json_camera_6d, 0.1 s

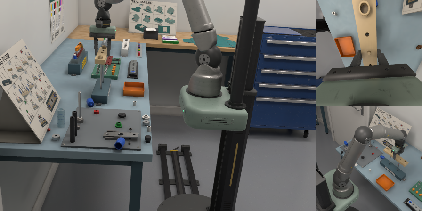R -254 -239 1653, -7 93 37, -100 -5 -7, 44. Base. Camera 598, 7 -93 -37
{"arm": {"position": [-0.254, -0.239, 1.653], "rotation": [0.048, 0.377, -0.925, -0.996, -0.048, -0.071], "gripper": 0.044}, "base": [0.000, 0.000, 0.000]}

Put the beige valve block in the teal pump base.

{"arm": {"position": [-0.254, -0.236, 1.655], "rotation": [0.048, 0.376, -0.925, -0.996, -0.048, -0.071], "gripper": 0.033}, "base": [0.000, 0.000, 0.000]}
